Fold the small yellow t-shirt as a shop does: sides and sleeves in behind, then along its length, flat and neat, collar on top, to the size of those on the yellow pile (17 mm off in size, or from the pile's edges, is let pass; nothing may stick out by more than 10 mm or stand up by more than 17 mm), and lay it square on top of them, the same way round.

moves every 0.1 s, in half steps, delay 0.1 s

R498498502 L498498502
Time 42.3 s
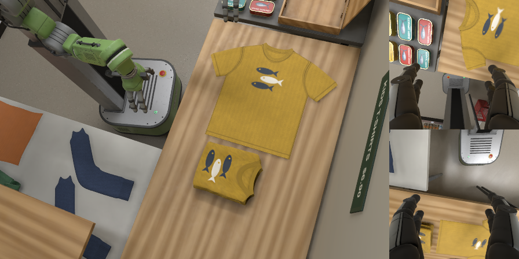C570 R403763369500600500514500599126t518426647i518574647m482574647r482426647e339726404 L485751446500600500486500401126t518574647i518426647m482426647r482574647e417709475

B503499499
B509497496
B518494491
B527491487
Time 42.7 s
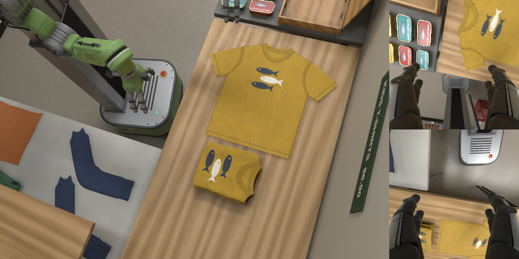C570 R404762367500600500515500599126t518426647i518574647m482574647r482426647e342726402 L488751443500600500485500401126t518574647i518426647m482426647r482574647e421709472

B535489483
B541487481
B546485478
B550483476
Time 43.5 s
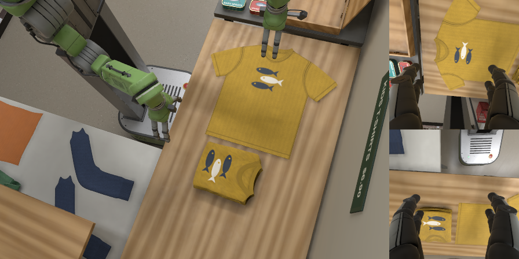C570 R430763337500600500527500596126t518426647i518574647m482574647r482426647e371726381 L522752401500600500473500404126t518574647i518426647m482426647r482574647e458709440

B541486480
B535489483
B528491487
B520494490
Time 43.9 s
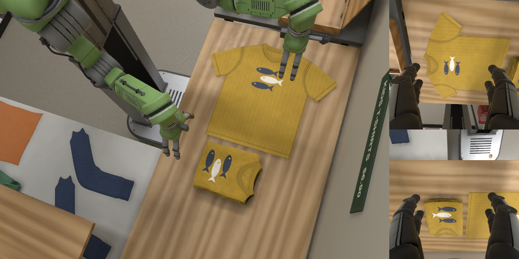C570 R438763324500600500533500595126t518426647i518574647m482574647r482426647e382726372 L534752383500600500467500405126t518574647i518426647m482426647r482574647e472709426

B510497495
hold
hold
hold
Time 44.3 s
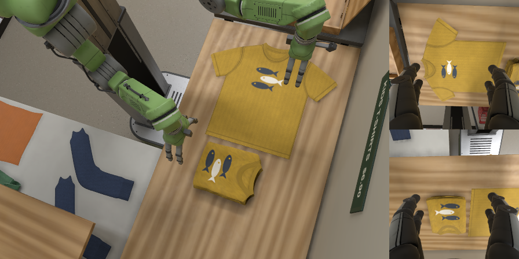C570 R439762323500600500533500594126t518426647i518574647m482574647r482426647e383726370 L535751381500600500467500406126t518574647i518426647m482426647r482574647e474709423

hold
R504502498
hold
hold
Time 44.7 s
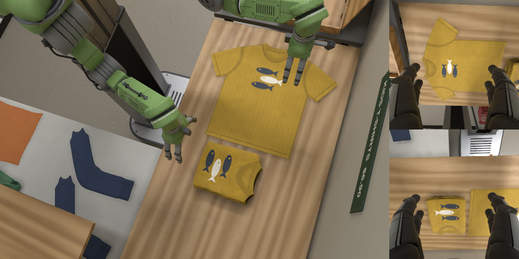C570 R439763323500600500533500594126t518426647i518574647m482574647r482426647e384726370 L535752381500600500467500406126t518574647i518426647m482426647r482574647e474709423

hold
hold
R496498504 L496498504
R498508502e504510498 L498508504e502508500
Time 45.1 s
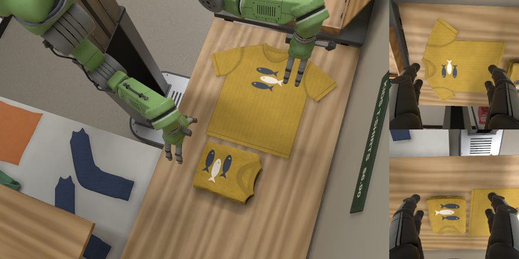C570 R439763323500600500533500594126t518426647i518574647m482574647r482426647e384726370 L535751381500600500467500406126t518574647i518426647m482426647r482574647e474709423

R500526500e504526498 L498524502e502524500
R500542500e502540498 L500540502e502538500
R500548502e502548498 L500548500e500542500
R498548502e500550500 L498550502e500544500
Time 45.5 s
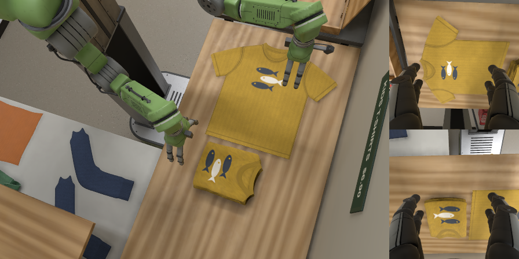C570 R439772323500600500533500594126t518426647i518574647m482574647r482426647e384734370 L536761381500600500467500406126t518574647i518426647m482426647r482574647e474716423

R498542502e502544498 L496542502e500542500
R498530502e502534498 L496528504e502538498
R498512502e504518498 L498510502e504520498
hold
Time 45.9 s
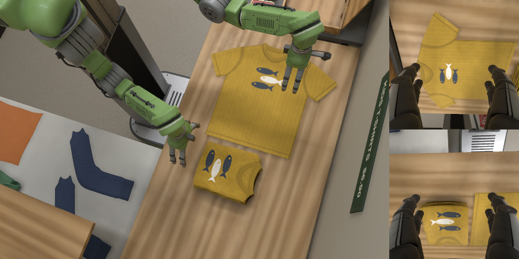C570 R439778323500600500533500594126t518426647i518574647m482574647r482426647e384741370 L535767381500600500467500406126t518574647i518426647m482426647r482574647e474724423

hold
hold
hold
R506500504500504500500t500501500i500499500m500499500r500501500 L498500506500496500500t500499500i500501500m500501500r500499500
R514500506500508500500t500505502i500492503m500492503r500508503 L500500510500492500500t500497500i500503500m500503500r500497500
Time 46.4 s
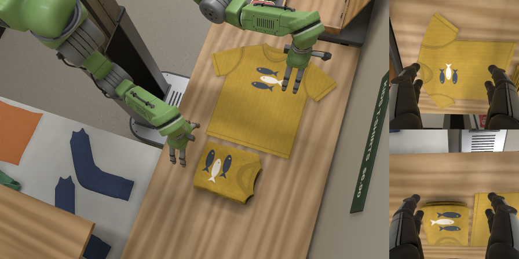C570 R439778323500600500534500594126t518426647i518574647m482574647r482426647e384741370 L535766381500600500467500406126t518574647i518426647m482426647r482574647e474724423

R524498505500512500500t500502500i500498500m500498500r500502500e512488492 L502500514500486500500t500496501i500505502m500505502r500495502
R530498507500516500500t500504501i500493502m500493502r500507502e514482490 L503500516500482500500t500490503i500516504m500516504r500484504e502496504
R536500507500520500500t500514503i500478504m500478504r500522504e518480487 L503500518500480500500t500497500i500503500m500503500r500497500e502506508
R538500507500522498500t500502499i500499498m500499498r500501498e520484487 L503502518500478500500t500494501i500510502m500510502r500490502
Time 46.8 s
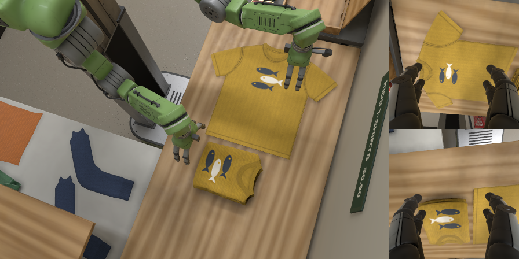C570 R446778324499600500545500589113t518434649i518563650m482563650r482437650e387738367 L536767384500600500480500402112t518566649i518437649m482437649r482563649e474724425

R540498507498524498500t500500498i500503497m500503497r500497497 L503502518500478500500t500504498i500494497m500494497r500506497
R540500507498524500500t500497499i500505498m500505498r500495498 L503504520500478500500t500499499i500499498m500499498r500501498
R540502507500522500500t500514502i500481502m500481502r500519502 L505506520500476500500t500498499
R540500507500522498500t500503499i500498499m500498499r500502499 L505506520500476498500t500494499i500502499m500502499r500498499
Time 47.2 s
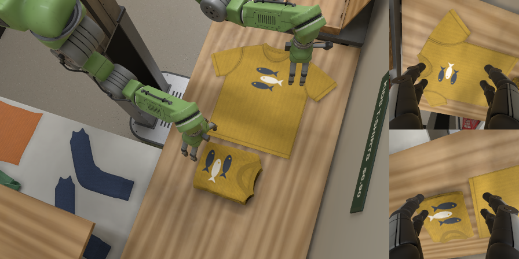C570 R454778325499600500558501581112t518435648i518563648m482563648r482437648e392735364 L537768387499600500494500400115t518566647i518435647m482435647r482565647e475726427

R540500507500524498500t500502498i500501498m500501498r500499498 L503508520500478500500i500503499m500503499r500497499
R538502507500524498500t500502499i500501499m500501499r500499499 L503508518500478500500t500496500i500505501m500505501r500495501
R538502507500522498500t500499500i500502499m500502499r500498499 L503508518500476500500t500486501i500522502m500522502r500478502
R538502505500522500500t500504499i500497499m500497499r500503499 L503510518500476500500t500498500i500504500m500504500r500496500
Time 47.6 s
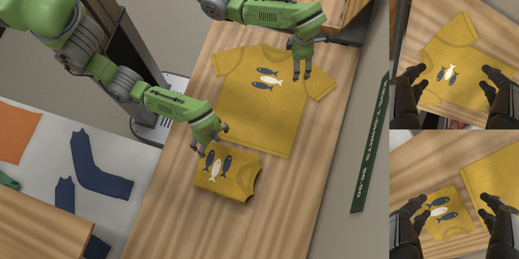C570 R463779326500600500572500570099t518442647i518557648m482557648r482443648e398734362 L539770391500600500512500401104t518560647i518440647m482440647r482560647e474727429

R538502505500524500500t500506500i500494500m500494500r500506500 L503510518500476500500t500500499i500501499m500501499r500499499
R540502505500524498500t500515500i500482501m500482501r500518501 L503510520500476500500t500503499i500497498m500497498r500503498
R540504503500524498500t500502500i500498500m500498500r500502500 L503512520500478500500t500499500
R538504503500524498500t500503500i500493500m500493500r500507500 L503514518500476500500t500495500i500504499m500504499r500496499
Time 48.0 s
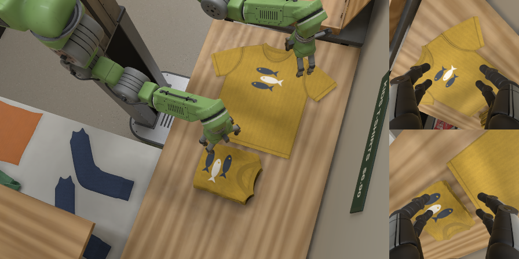C570 R472780327500600500583500556080t518451647i518547648m482547648r482453648e405732359 L540772394500600500530500405094t518556646i518446647m482446647r482554647e474729431

R536504503498522500500t500512499i500481497m500481497r500519497 L503514518500476500500t500492500i500507500m500507500r500493500
R538504503498524500500t500500499i500500499m500500499r500500499 L503514518500476500500t500486500i500518500m500518500r500482500
R538504503500524498500t500500499i500501499m500501499r500499499 L503514518500476498500t500497500i500503500m500503500r500497500
R538504503500524498500t500499500 L503514518500476498500t500501500i500501500m500501500r500499500
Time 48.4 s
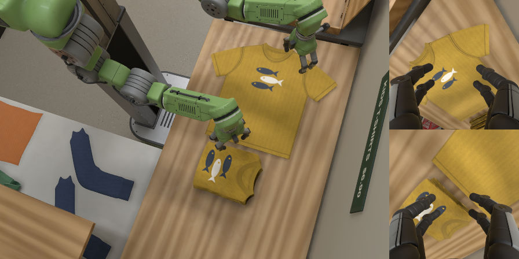C570 R481781327499600500592501540069t518455646i518540647m482540647r482460647e412731357 L541776398500600500547500411071t518545647i518458647m482458647r482542647e474730433

R538504503500524498500t500502500i500503500m500503500r500497500 L503516518500476500500t500502500i500496500m500496500r500504500
R536506501500524498500t500502500i500499500m500499500r500501500 L503516518500476500500t500498500i500501500m500501500r500499500
R536506501500524498500t500503500i500495500m500495500r500505500 L503516518500476500500t500495500i500502500m500502500r500498500
R538506501500524500500t500507500i500488499m500488499r500512499 L501516518500478500500i500506500m500506500r500494500
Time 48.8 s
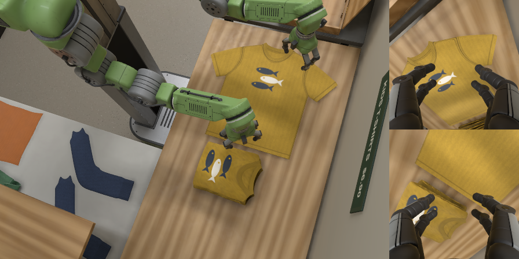C570 R489783327500600500597500523072t518456646i518543646m482543646r482457646e419729356 L542780401500600500562500421074t518546647i518456647m482456647r482544647e474732435

R538506501500524500500t500504500i500498500m500498500r500502500 L503516518500476500500t500486499i500522497m500522497r500478497
R536508501500524498500t500508499i500490499m500490499r500510499 L503518518500476500500t500496500i500504500m500504500r500496500
R536510499498524498500t500502500i500501500m500501500r500499500 L503520518500476500500t500498500i500503500m500503500r500497500
R536514499498524498500t500502500i500499500m500499500r500501500 L501522518500476500500t500498500i500496501m500496501r500504501
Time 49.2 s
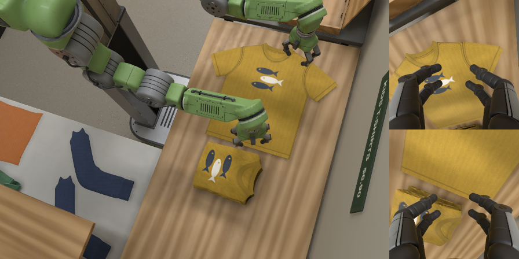C570 R498785327499600500600501505055t518463646i518534646m482534646r482466646e426726354 L543784405500600500575500434053t518537646i518468646m482468646r482532646e473733437

R536522499500524498500t500501500i500498500m500498500r500502500 L503526518500476498500t500497500
R536528499500524498500t500502501i500497501m500497501r500502501 L503532516500476498500t500498500i500502500m500502500r500498500
R536532499500524498500t500503500i500496500m500496500r500504500 L501536516500474500500t500499500i500502500m500502500r500498500
R534538499500524500500t500510498i500486497m500486497r500514497 L501538518500476500500t500494499i500510498m500510498r500490498
